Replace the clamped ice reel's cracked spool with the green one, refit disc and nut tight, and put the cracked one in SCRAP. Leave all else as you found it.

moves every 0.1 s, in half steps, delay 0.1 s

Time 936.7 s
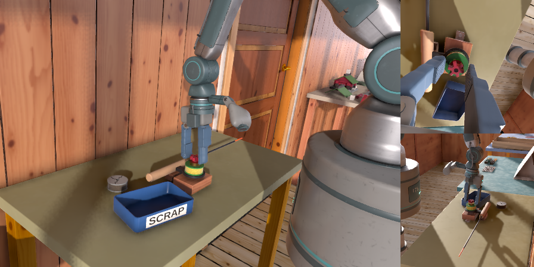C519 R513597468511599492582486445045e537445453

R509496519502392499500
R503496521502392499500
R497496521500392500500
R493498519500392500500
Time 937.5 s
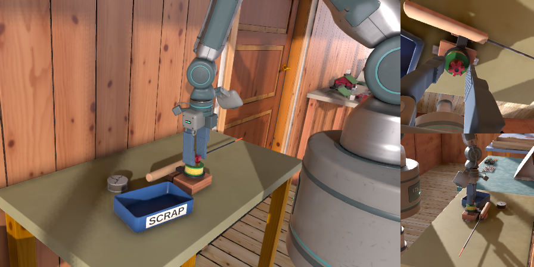C519 R511597477507599512548486587045e536444450

R490496495500454500500
R497496490501484502460
R499496493501496502460
hold
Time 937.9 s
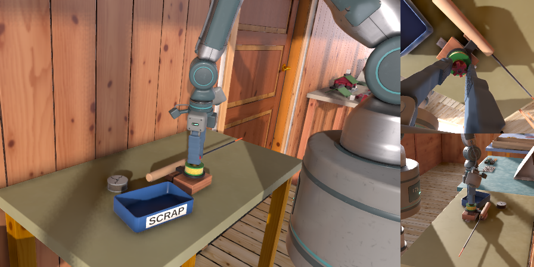C519 R509597476503599514519486597031e536444449

R502496499
hold
hold
R505496496498532501500
R510496494498564501500
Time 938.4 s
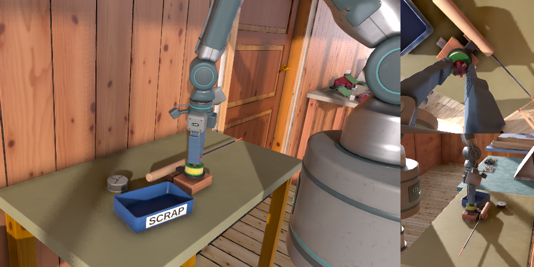C519 R509597476503599514521485597031e536444449

R511496491498584501500
R512496490500598500500
R510496487500606500500
R508496485501608502500
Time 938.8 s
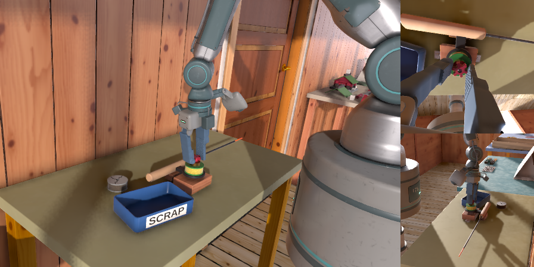C519 R511597474510599510570486570031e535444449

R505496485501606502500
R503496485500606500500
R500496484500606500500
R498496486500606500500
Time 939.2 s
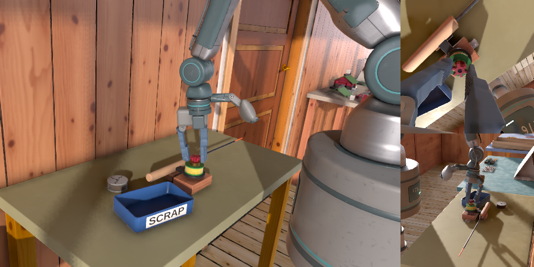C519 R512597471514599498598486486030e536445451

R494496487500606500500
R492496488500606500500
R492496491500606500500
R489496494502606499500
